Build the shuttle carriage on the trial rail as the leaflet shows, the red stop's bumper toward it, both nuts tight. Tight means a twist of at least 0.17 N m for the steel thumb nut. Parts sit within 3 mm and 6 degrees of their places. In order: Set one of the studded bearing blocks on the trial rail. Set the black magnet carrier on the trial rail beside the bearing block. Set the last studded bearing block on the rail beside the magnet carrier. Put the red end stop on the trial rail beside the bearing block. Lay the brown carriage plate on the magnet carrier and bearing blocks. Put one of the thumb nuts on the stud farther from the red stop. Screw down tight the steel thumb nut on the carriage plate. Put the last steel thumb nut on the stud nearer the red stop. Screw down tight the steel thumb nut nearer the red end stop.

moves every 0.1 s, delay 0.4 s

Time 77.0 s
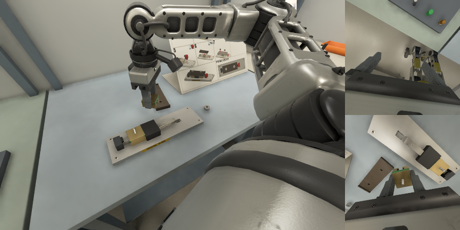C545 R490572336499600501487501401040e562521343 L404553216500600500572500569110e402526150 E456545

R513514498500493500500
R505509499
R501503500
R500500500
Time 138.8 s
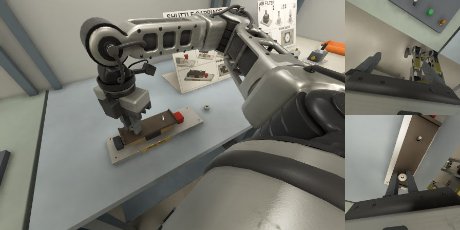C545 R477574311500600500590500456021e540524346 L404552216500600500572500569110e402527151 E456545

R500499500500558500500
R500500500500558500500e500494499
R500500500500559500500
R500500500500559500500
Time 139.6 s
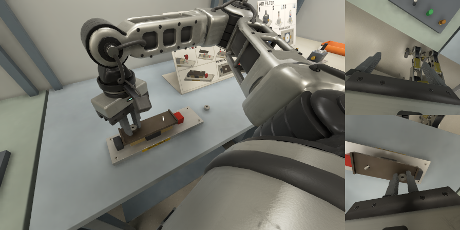C545 R477575311500600500435500424022e540521346 L404552216500600500572500569110e402527151 E456545

R500499500500549500500
R500500500500533500500
R500500500500518500500
R500500500500508500500
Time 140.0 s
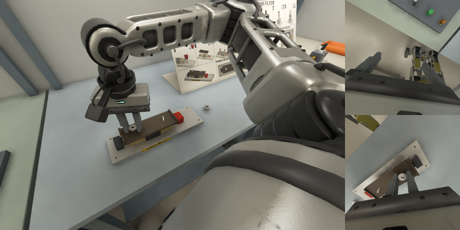C545 R477575311500600500401500490022e540518345 L404552216500600500572500569110e402527151 E456545

hold
hold
R500500500500506500500
R500500500500511500500
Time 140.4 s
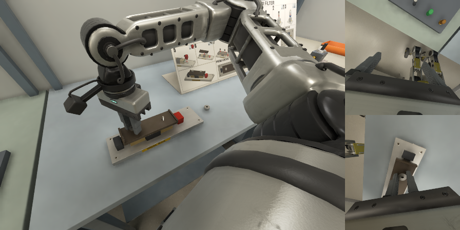C545 R477575311500600500413500550021e540517345 L404552216500600500572500569110e402527151 E456545

R500500500500509500500
hold
hold
hold
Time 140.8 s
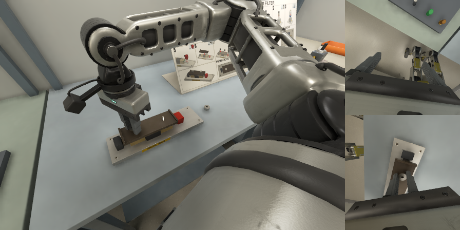C545 R477575311500600500416500554021e540517345 L404552216500600500572500569110e402527151 E456545

hold
R500500500500501500517
hold
R500500500500500500500
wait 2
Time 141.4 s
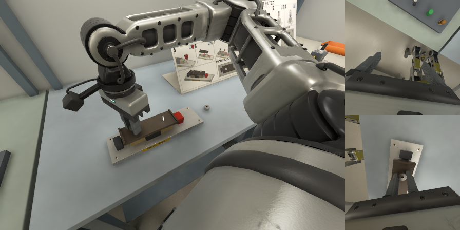C545 R477575311500600500420500560021e540517345 L404552216500600500572500569110e402527151 E456545

hold
R500490500
R501481501500499500510
R510480506500490500500
R520486512500479500500
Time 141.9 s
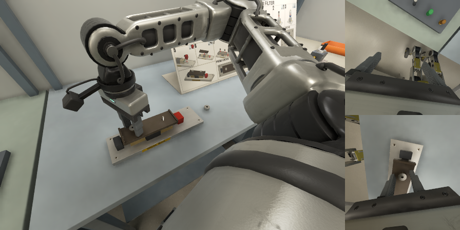C545 R477575311500600500421500561038e540517345 L404552216500600500572500569110e402527151 E456545

R529493518500467500500
R534498520500459500500
R539500523500455500500e548512492
R542500525500453499500
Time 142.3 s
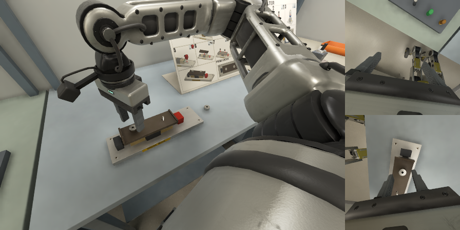C545 R479569312500600500417500556048e543515345 L404553216500600500572500569110e402527151 E456545

R543500525500453499500
R543501525500453500500
R543501526501453500500
R543501526501453500500
